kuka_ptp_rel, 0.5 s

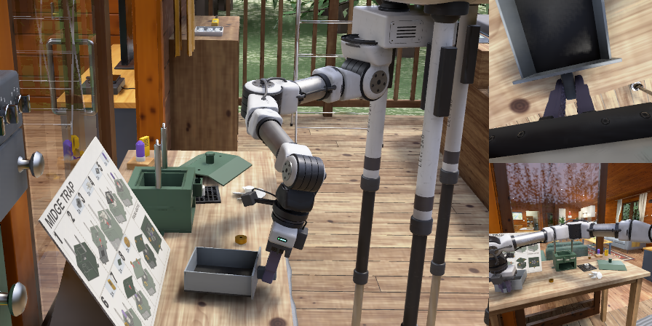R joints -20 90 -97 72 -102 89 -64, 648 490 840, 24 -10 -96, -40 -92 0, 15. Torso joints 625. Base. Camera 1023 1637 1504, -25 -91 -34, -96 27 1

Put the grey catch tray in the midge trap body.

PTP_REL {A1 13.16, A2 1.68, A3 1.14, A4 27.81, A5 0.50, A6 3.30, A7 11.79}
GRIP(0.0)
